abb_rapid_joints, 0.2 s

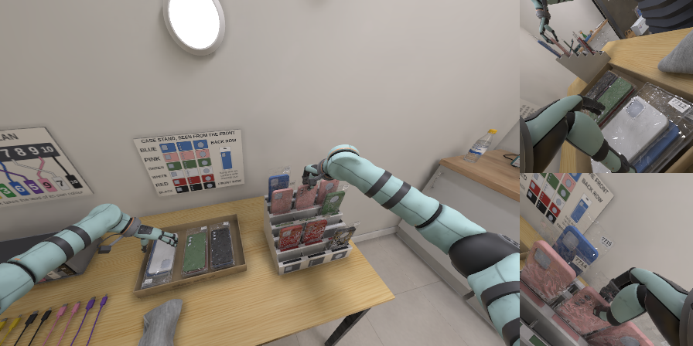R joints 66 41 -46 87 72 -80 57, 609 -107 277, 10 4 -99, 93 34 11, 6, tips 13 28 104, 20 47 106, 5 47 105. L joints 25 66 -30 71 134 -79 -60, 437 421 80, 0 -3 -100, -33 95 -3, 81, tips 13 14 102, 18 -93 103, 3 -93 104. Torso joints 325. Base. Head 6 32. Camera 109 11 673, 82 9 -57, 11 -99 0
T_ROB_R: MoveAbsJ [66.0,41.0,-46.4,87.4,72.2,-79.7,56.5], vmax, fine, tool0;
T_ROB_R: g_MoveTo 6.4;
T_ROB_R: Set_thumb [12.9,27.8,104.0];
T_ROB_R: Set_index [19.5,46.7,105.6];
T_ROB_R: Set_middle [5.4,46.9,105.3];
T_ROB_L: MoveAbsJ [24.7,65.6,-30.1,71.4,133.5,-79.3,-60.0], vmax, fine, tool0;
T_ROB_L: g_MoveTo 80.6;
T_ROB_L: Set_thumb [12.9,13.9,101.9];
T_ROB_L: Set_index [17.9,-92.7,102.5];
T_ROB_L: Set_middle [3.1,-93.5,103.7];
Set_torso [325.4];
Set_base [0.0,0.0,0.0];
Set_head [6.1,31.9];

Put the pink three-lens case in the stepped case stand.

T_ROB_R: MoveAbsJ [66.1,40.9,-46.4,87.4,72.3,-79.8,56.6], vmax, fine, tool0;
T_ROB_R: g_MoveTo 0.0;
T_ROB_R: Set_thumb [13.8,39.8,100.4];
T_ROB_R: Set_index [18.8,40.5,103.4];
T_ROB_R: Set_middle [4.6,40.8,102.2];
T_ROB_L: MoveAbsJ [24.3,64.7,-30.1,71.1,132.6,-78.4,-60.7], vmax, fine, tool0;
T_ROB_L: g_MoveTo 80.1;
T_ROB_L: Set_thumb [13.0,9.9,102.9];
T_ROB_L: Set_index [17.9,-89.7,103.5];
T_ROB_L: Set_middle [3.1,-90.5,104.2];
Set_base [0.1,0.1,0.0];
Set_head [6.1,32.1];
